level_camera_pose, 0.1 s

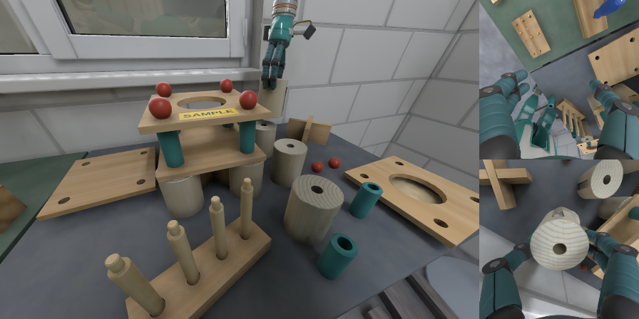R 101 78 516, -6 99 -11, -43 -13 -89, 73, tips 0 -46 145, 12 44 146, -12 45 147. L -416 7 64, 0 100 1, 15 -1 99, 96, tips 0 57 146, 12 -56 147, -12 -55 147. Base. Head -46 34. Camera 302, 0 56 83, 100 0 0
R525520379494599489457487411073t500500500i500500500m500500500 L396502266500600501515499599096t500500500i500500500m500500500 B500500500 E500500

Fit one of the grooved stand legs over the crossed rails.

R526520379494599489457487411058t500543487i500465492m500465492 L397501266500600501515499599096m500499500 B498481500
